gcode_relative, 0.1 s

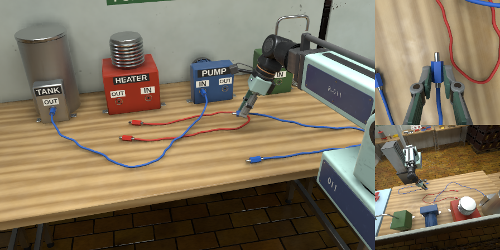R 192 -518 95, 38 -8 -92, -21 -98 0, 18. Base. Camera 564 455 684, -16 -83 -53, -98 20 -2

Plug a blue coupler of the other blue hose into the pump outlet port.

G91 G1 X-0.5 Y-8.2 Z0.4 A-0.2 B-0.1 C-3.9 S0.3
